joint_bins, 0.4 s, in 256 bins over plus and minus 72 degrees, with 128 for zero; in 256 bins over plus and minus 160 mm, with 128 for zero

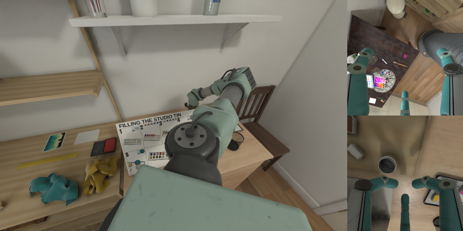R joints 79 114 -121 89 -99 58 -56, 82 -694 59, -1 -1 -100, -98 -19 1, 32, tips 0 -24 133, 21 12 133, -21 12 133. L joints -11 141 10 101 -68 92 -103, 399 389 466, 0 0 -100, 0 -100 0, 142, tips 0 82 147, 71 -41 147, -71 -41 147. Torso joints 442. Base. Head -74 42. Camera 45 -82 684, 20 -71 -67, -96 -27 0

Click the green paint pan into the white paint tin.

129 107 134 118 129 134 118 57 128 128 128 128 128 128 128 128 128 128 128 128 128 128 128 128 255 128 128 128 128 128 128 128 128 128 127 128 128 128 128 128
